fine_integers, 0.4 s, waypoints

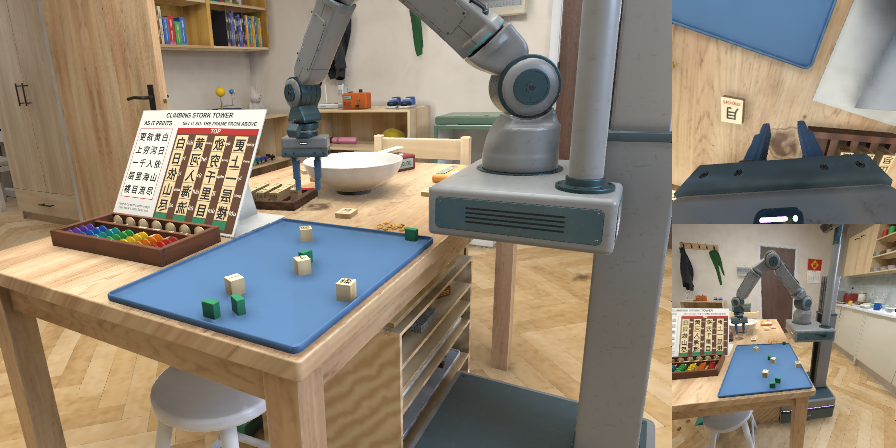R 548 48 76, 1 -1 -100, 92 39 1, 38. Base. Camera -159 1058 334, 51 -81 -28, -85 -52 -5
54779,4787,7566,17327,26065,-6,3794,0,0,0

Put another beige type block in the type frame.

45491,15804,7559,14668,27641,17,3794,0,11,-2
